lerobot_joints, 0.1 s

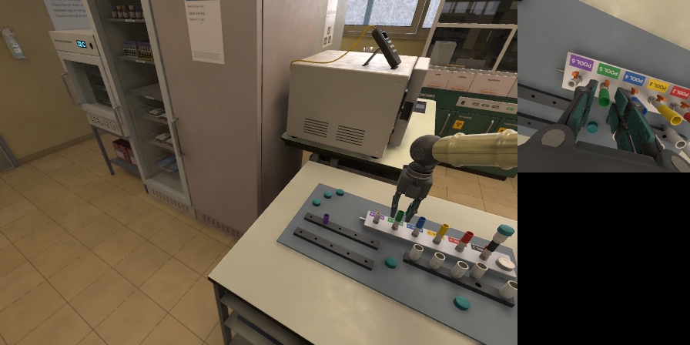R joints 127 45 34 95 -66 -62 -126, 786 -383 116, 1 -2 -100, -38 -93 1, 32. Torso joints 654. Base. Camera 139 10 671, 82 11 -56, 13 -99 0
{"j1.pos": 126.6, "j2.pos": 45.0, "j3.pos": 34.3, "j4.pos": 95.1, "j5.pos": -65.9, "j6.pos": -62.4, "j7.pos": -126.0, "grip.pos": 28, "t1.pos": 654.2, "forward.pos": 0.0, "left.pos": 0.0, "turn_left.pos": 0.0}

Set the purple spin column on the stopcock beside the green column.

{"j1.pos": 129.4, "j2.pos": 45.6, "j3.pos": 35.5, "j4.pos": 95.0, "j5.pos": -64.2, "j6.pos": -66.1, "j7.pos": -126.8, "grip.pos": 28, "t1.pos": 654.3, "forward.pos": 0.1, "left.pos": 0.0, "turn_left.pos": 0.0}
